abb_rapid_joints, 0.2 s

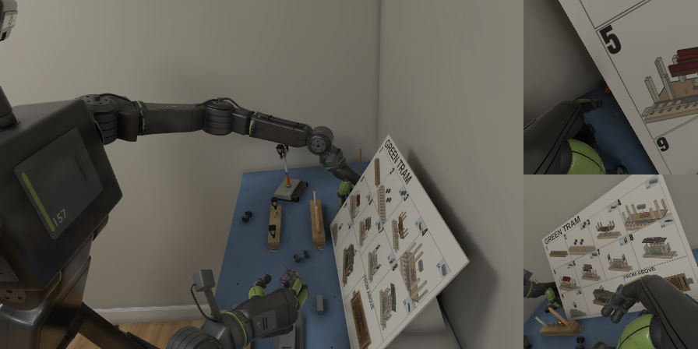R joints 39 46 -67 109 -141 12 -88, 462 -8 130, -5 94 -35, 100 5 0, 30, tips 15 24 124, 24 69 125, 6 69 126, -10 40 66, -21 39 59. L joints 66 44 -80 54 83 -45 19, 622 354 20, -14 -21 -97, -98 -10 16, 45, tips 15 -27 125, 23 -131 110, 7 -43 74, -10 -40 66, -21 -39 59. Torso joints 461. Base. Camera 571 -480 635, -20 85 -49, 98 14 -14
T_ROB_R: MoveAbsJ [39.0,46.3,-67.1,108.7,-141.2,11.6,-87.8], vmax, fine, tool0;
T_ROB_R: g_MoveTo 30.1;
T_ROB_R: Set_thumb [15.0,24.1,124.0];
T_ROB_R: Set_index [24.1,68.9,125.1];
T_ROB_R: Set_middle [6.4,69.5,125.5];
T_ROB_R: Set_ring [-10.0,40.3,65.6];
T_ROB_R: Set_little [-21.3,38.7,59.1];
T_ROB_L: MoveAbsJ [66.1,44.5,-79.7,54.3,82.5,-45.1,18.6], vmax, fine, tool0;
T_ROB_L: g_MoveTo 45.3;
T_ROB_L: Set_thumb [15.2,-26.6,124.6];
T_ROB_L: Set_index [22.7,-130.8,110.0];
T_ROB_L: Set_middle [6.5,-43.1,74.2];
T_ROB_L: Set_ring [-10.0,-40.0,65.8];
T_ROB_L: Set_little [-21.4,-38.8,59.4];
Set_torso [460.5];
Set_base [0.0,0.0,0.0];

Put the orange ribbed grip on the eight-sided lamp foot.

T_ROB_R: MoveAbsJ [38.9,46.3,-67.0,108.8,-141.2,11.6,-87.8], vmax, fine, tool0;
T_ROB_R: g_MoveTo 30.3;
T_ROB_R: Set_thumb [15.0,24.2,124.0];
T_ROB_R: Set_index [23.9,68.5,125.1];
T_ROB_R: Set_middle [6.3,69.4,125.6];
T_ROB_R: Set_ring [-10.0,40.1,65.3];
T_ROB_R: Set_little [-20.9,38.8,59.1];
T_ROB_L: MoveAbsJ [65.8,46.4,-79.5,57.3,81.4,-43.6,21.2], vmax, fine, tool0;
T_ROB_L: Set_thumb [15.4,-25.8,124.7];
T_ROB_L: Set_index [22.7,-130.9,110.0];
T_ROB_L: Set_middle [6.5,-43.6,73.4];
T_ROB_L: Set_ring [-10.0,-40.0,66.0];
T_ROB_L: Set_little [-21.0,-38.9,58.6];
Set_base [0.1,0.0,0.0];
